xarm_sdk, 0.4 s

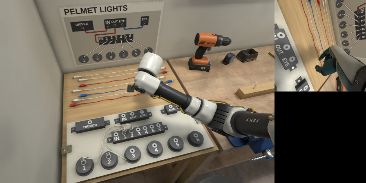R 387 -468 90, -41 -19 -89, 85 -43 -30, 10, tips 15 29 124, 15 65 126, 6 43 74, -10 40 66, -22 39 59. Base. Camera 245 47 677, 24 -62 -74, -92 -40 4
arm.set_servo_cartesian([386.8, -468.4, 89.7, -161.5, 19.7, 69.4])
arm.set_gripper_position(87)
arm.move_thumb(15.2, 29.2, 124.1)
arm.move_index(15.4, 64.6, 125.5)
arm.move_middle(6.4, 43.4, 74.1)
arm.move_ring(-9.6, 40.4, 65.9)
arm.move_little(-21.6, 39.4, 59.3)
base.move(0.0, 0.0, 0.0)

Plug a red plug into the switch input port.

arm.set_servo_cartesian([363.2, -534.8, 73.4, -171.0, 32.0, 54.8])
arm.set_gripper_position(88)
arm.move_thumb(15.5, 29.2, 124.1)
arm.move_index(14.9, 64.5, 125.5)
arm.move_middle(6.3, 43.5, 74.1)
arm.move_ring(-9.7, 40.5, 65.9)
arm.move_little(-21.5, 39.4, 59.3)
base.move(-0.1, 0.0, 0.0)
